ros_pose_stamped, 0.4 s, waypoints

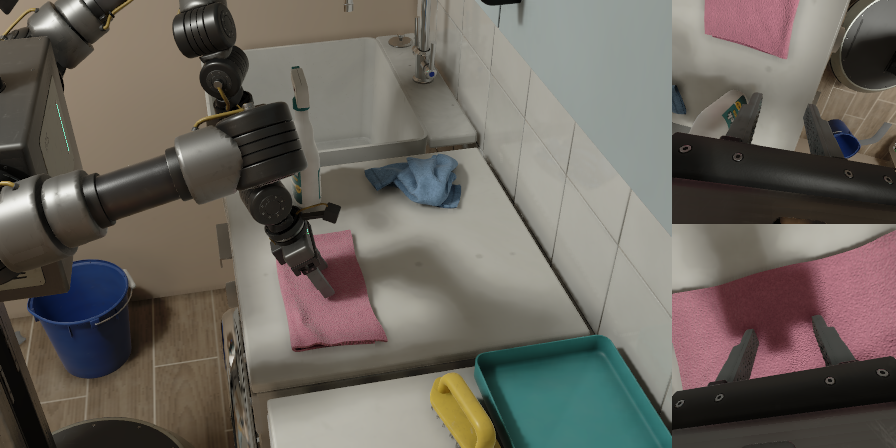R 537 -75 29, 43 0 -91, -1 -100 0, 62. L 440 105 151, 14 -1 -99, -99 1 -14, 48. Base. Camera 381 -1180 995, 13 79 -61, 98 -18 -3
right_pose: {position: {x: 0.5372, y: -0.0751, z: 0.0285}, orientation: {x: -0.976, y: 0.006, z: -0.218, w: 0.001}}
right_gripper: {position: 0.0624}
left_pose: {position: {x: 0.4402, y: 0.1051, z: 0.1513}, orientation: {x: -0.702, y: 0.709, z: -0.051, w: 0.047}}
left_gripper: {position: 0.0484}
base: {forward: 0.0000, left: 0.0000, turn_left: 0.000}

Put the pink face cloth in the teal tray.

right_pose: {position: {x: 0.5375, y: -0.0756, z: 0.0238}, orientation: {x: -0.976, y: 0.006, z: -0.218, w: 0.001}}
left_pose: {position: {x: 0.4403, y: 0.1050, z: 0.1513}, orientation: {x: -0.702, y: 0.709, z: -0.052, w: 0.047}}
